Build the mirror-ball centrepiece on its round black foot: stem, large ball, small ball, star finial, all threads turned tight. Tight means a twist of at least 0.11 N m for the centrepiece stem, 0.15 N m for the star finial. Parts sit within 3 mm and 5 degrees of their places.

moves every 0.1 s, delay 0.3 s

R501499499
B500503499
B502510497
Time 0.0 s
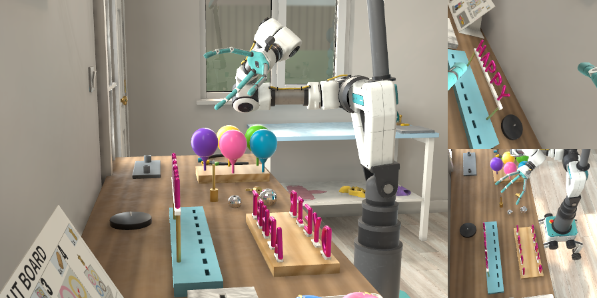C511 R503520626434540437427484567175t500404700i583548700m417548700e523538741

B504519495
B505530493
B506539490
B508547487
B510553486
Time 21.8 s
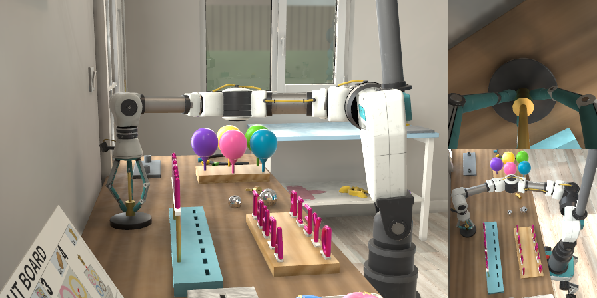C511 R434606615500600500580500560021t500484699i515509699m485508699e513536657

R502498498500512500500
R502498499500522500500
R502499499500539500500
R502499499500553500500
R501499499501563500500
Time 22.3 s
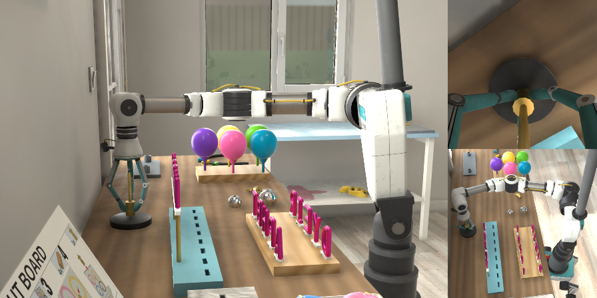C511 R434606614500600500585500553021t500484699i515509699m485509699e513536657

R501498499501567500500
R501498498501569500500
R502499498500569500500
R502499498500569500500
R502499498500569500500
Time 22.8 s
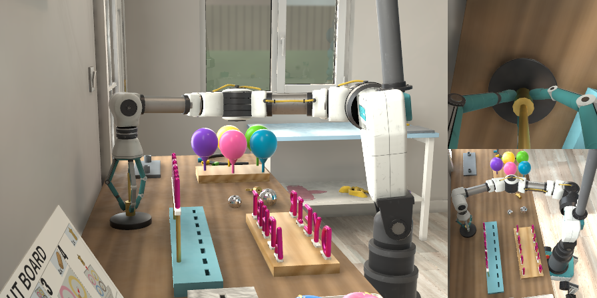C511 R434607615500600500598500479021t500484699i515509699m485509699e513537657

R502499498500569500500
R502499498500569500500
R501499498500570500500
R501499498500570500500
R501499498500570500500
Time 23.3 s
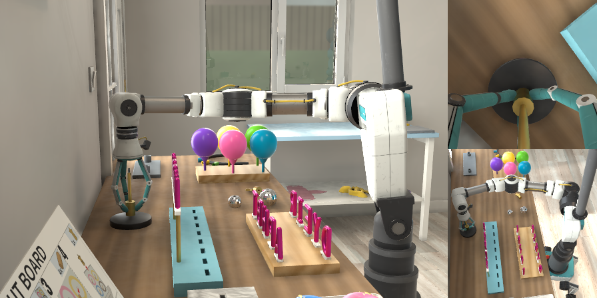C511 R434607615500600500537500407021t500484699i515509699m485509699e513537657

R501499498500568500500
R501499498500559500500
R501499498500547500500
R501498498500530500500
R501498498500516500500
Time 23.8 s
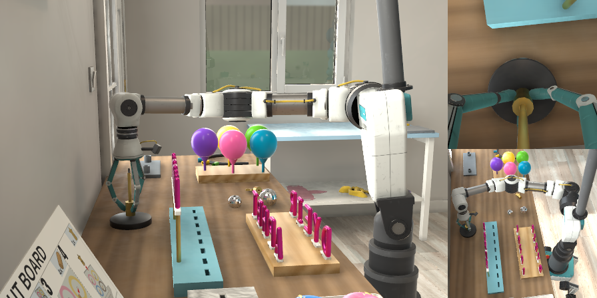C511 R434607615500600500445500417021t500484699i515508699m485508699e513537657

hold
hold
hold
hold
R501499499500497500500t500507498i489496496m511494496
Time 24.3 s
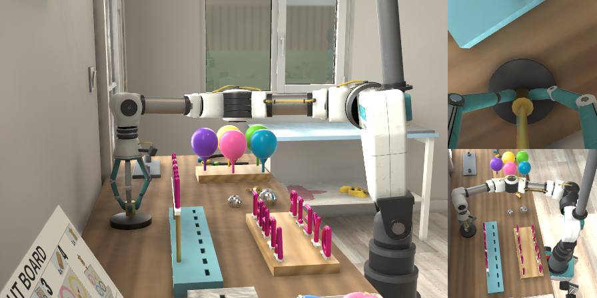C511 R434607615501600500419500441021t500484699i515508699m485508699e513537657

R501499499500492500500t500501500i500500501m501500500
R501499499500482501500t500499500i501500500m499501500
R501499499500470501500t500499500i502501500m499501500
R500499500500453501500t500498500m499501500
R500499500500438500500t500498500i503501500m499502500
R500499500500428500500t500497500i503501500m498502500
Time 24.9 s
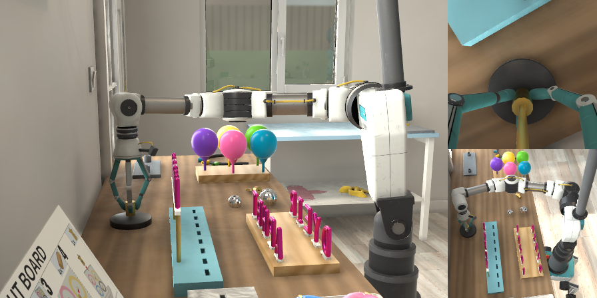C511 R434607615500600500424500435024t500482699i516509699m483508699e513537657

R501499500500424500500t500498500i502501500
R501498499500423501500
R501498499500423501500t500499500i501501500
R501498499500422501500m499501500
R500499499500422500500t500499500
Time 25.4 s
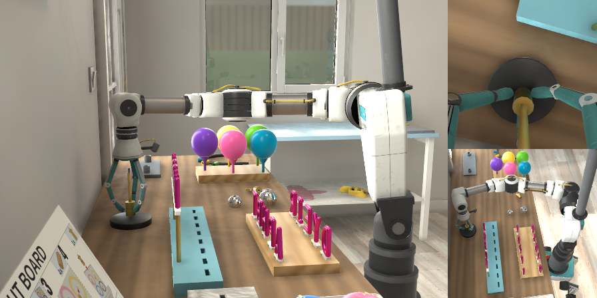C511 R434607615500600500497500400031t500478699i519510699m481511699e513537657

R500499499500422500500t500499500
R501499498500422500500i501501500
R501499498500422501500
R501499498500422501500
R501499498500423501500
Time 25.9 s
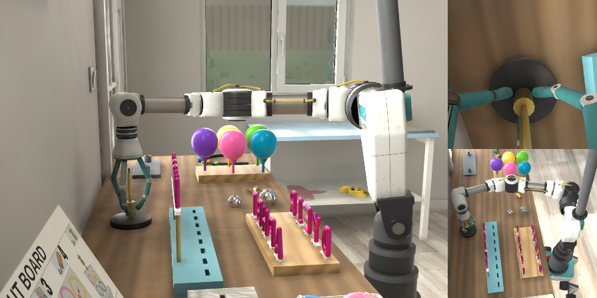C511 R434607615500600500587500451034t500477699i520511699m479512699e513536657

R502498498500423500500
R502498498500422500500
R502498498500422500500
R502499499500422500500
R502499499500422500500
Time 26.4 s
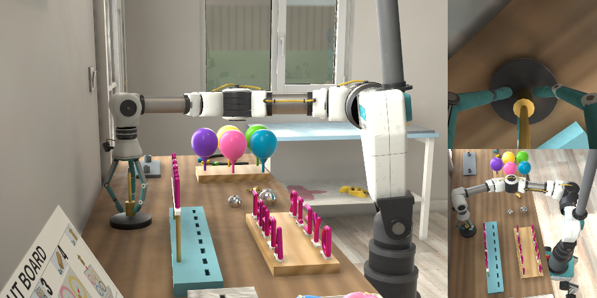C511 R434607615500600500583500555035t500476699i521512699m479512699e513536657

R502499499500422500500
R502499499500422500500
R502499500500422500500
R502498500500423500500
R502498500499423500500
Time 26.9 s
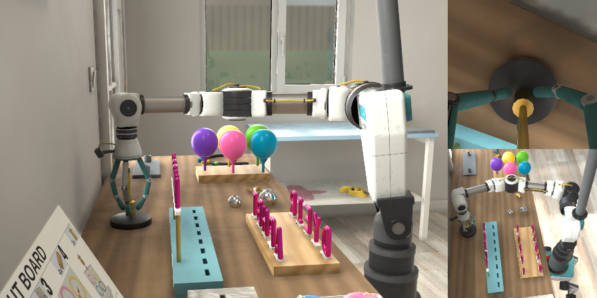C511 R434607614500600500489500599035t500476699i521512699m479512699e513536657

R502498500499425500500
R502499500500435500500
R502499500500449500500
R502499499500468500500
hold
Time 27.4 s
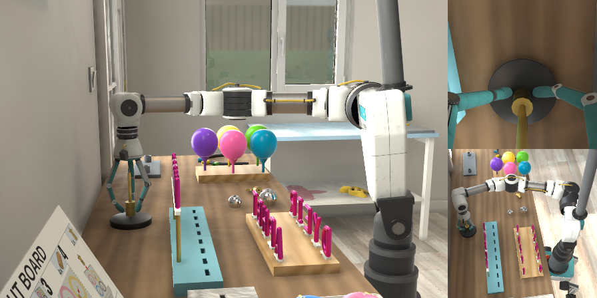C511 R434607615500600500407500536035t500476699i521512699m479512699e513536657

R501499499
R501499499500498500500
hold
hold
hold
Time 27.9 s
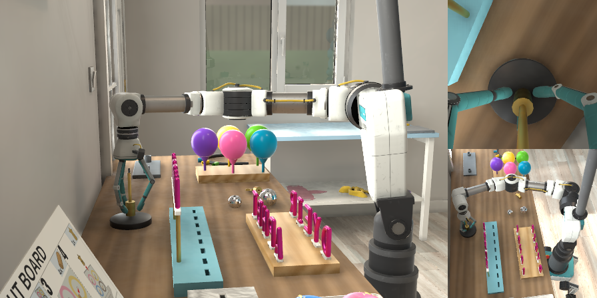C511 R434607615500600500400500491035t500476699i521512699m479512699e513535658

R501498499500502500500t500504500i497498500m504498500
R501498499500505500500
R501498499500513500500t500504500i497498500
R502499499501524500500t500504500i497498500m503498500
R502499499501542500500t500504500i497498500m503498500
R501499498501559500500t500499500i497498500
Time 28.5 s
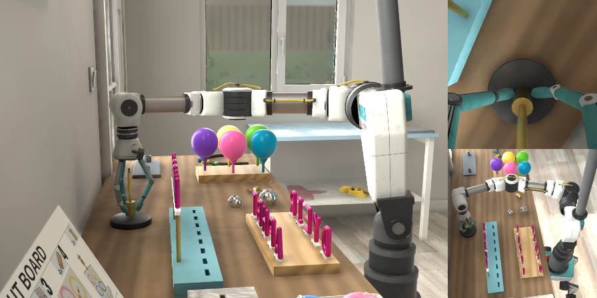C511 R434607615500600500400500493028t500480699i518511699m483510699e513535658

R501499498500571500500t500503499i496498499m505497499
R501499498500576500500t500510497i488494496m512492496
R501499498500578500500t500516495i480491493m520488492
R501499498500579500500t500515495i480490492m520487491
R500499499501579500500i480491492
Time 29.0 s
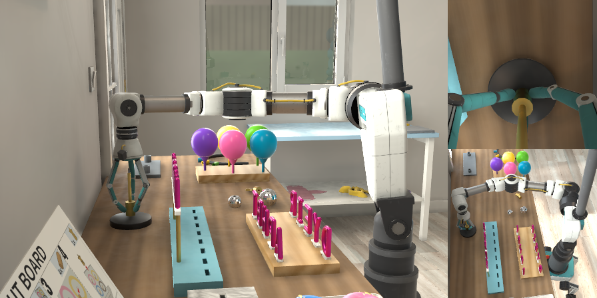C511 R434607614500600500420500559024t500482699i517508699m484510700e513535657

R500499499501579500500t500513495m520486491
R501498499501579500500
R501498499501579501500m519486492
R501498499500579501500
R501498499500579501500
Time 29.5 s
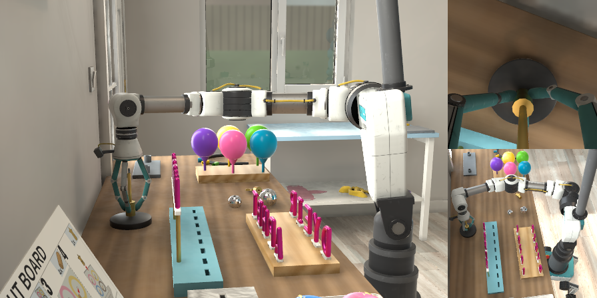C511 R434607614501600500517500599021t500485698i516507699m485511699e513536656

R501498499500579500500i479493492m519485491
R501499499500579500500
R501499499500579500500
R501498499500576500500
R501498499500562500500
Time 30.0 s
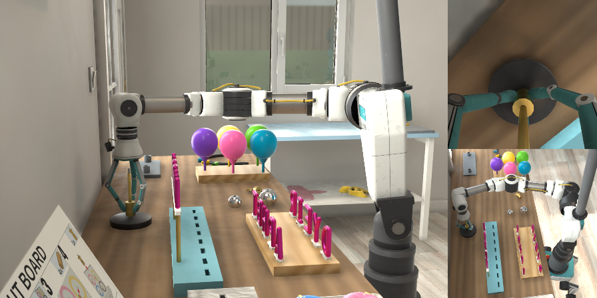C511 R434607615500600500596500528021t500485698i516507699m485511699e513536657

R501498499500547500500e498505495
R501498499501535500500
R501498498500529500500
R501499498500527500500
R501498498500529500500
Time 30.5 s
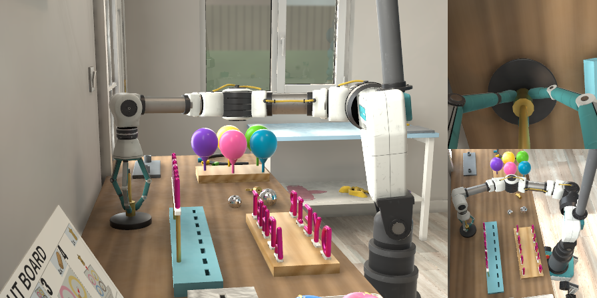C511 R434607615500600500582500442021t500485698i516507699m485510699e513536657

R501498499500542500500i478494492
R501498499501555500500
R501498499500554500500
R501499499500544500500
R500498499500534500500
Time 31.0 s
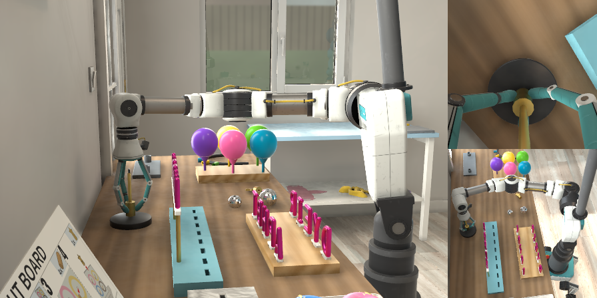C511 R434607615500600500546500411021t500485698i516507699m485510699e513537657

R500498499501529500500
R500498499501527500500
R501498499501529501500
R501498499500543501500
R501499499500556500500
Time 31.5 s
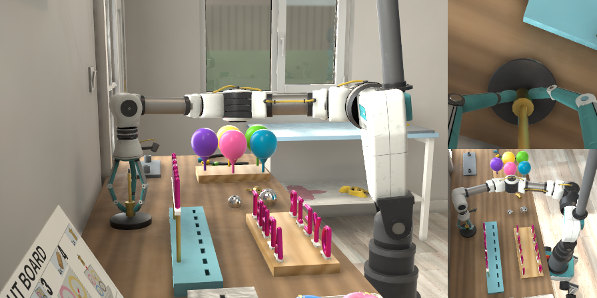C511 R434607615501600500491500400021t500484698i516507699m485510699e513537657

R501499499500557500500
R501498499500549500500
R501498499500532500500t500513496m520488492
R500498500
hold
